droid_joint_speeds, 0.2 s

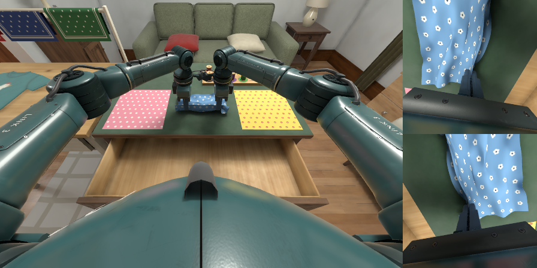R joints 80 10 -84 51 80 -86 -48, 592 -76 811, 0 1 -100, 100 -2 0, 2. L joints 81 8 -88 50 83 -85 -48, 591 65 811, 0 0 -100, -100 1 0, 2. Torso joints 318. Base. Head 0 52. Camera 104 0 1239, 62 0 -79, 0 -100 0

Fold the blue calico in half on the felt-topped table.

[-0.03, 0.12, 0.00, 0.27, -0.02, -0.02, 0.15, 0.95, -0.02, 0.09, 0.00, 0.21, -0.02, 0.00, 0.13, 0.96, 0.000, 0.000, 0.000, 0.00, 0.00, 0.00]
